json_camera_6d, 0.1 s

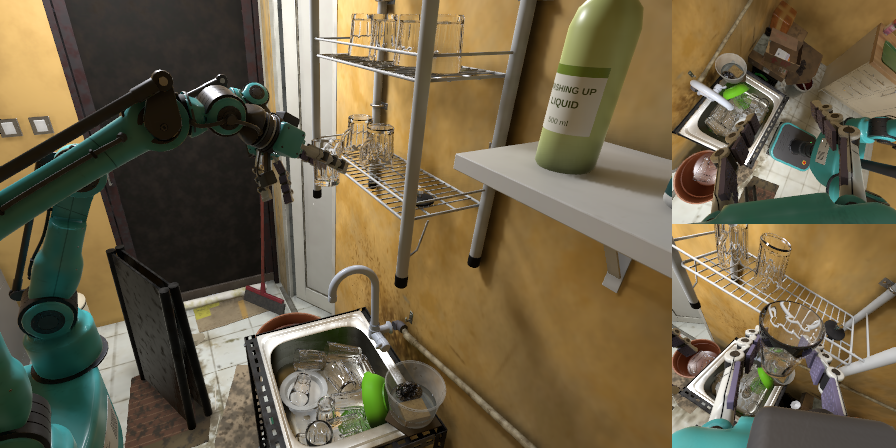R -12 -123 805, 67 22 71, 67 23 -71, 57. L -141 -67 940, 25 96 -15, -45 -2 -89, 78. Camera 1792, 1 -88 -48
{"right": {"position": [-0.012, -0.123, 0.805], "rotation": [0.324, -0.946, -0.007, 0.668, 0.235, -0.706], "gripper": 0.057}, "left": {"position": [-0.141, -0.067, 0.940], "rotation": [0.856, -0.295, -0.425, -0.451, -0.021, -0.892], "gripper": 0.078}}

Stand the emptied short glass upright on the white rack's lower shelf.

{"right": {"position": [0.044, -0.161, 0.811], "rotation": [0.340, -0.920, -0.196, 0.584, 0.370, -0.722], "gripper": 0.047}, "left": {"position": [-0.140, -0.067, 0.941], "rotation": [0.856, -0.294, -0.426, -0.451, -0.021, -0.892], "gripper": 0.078}}
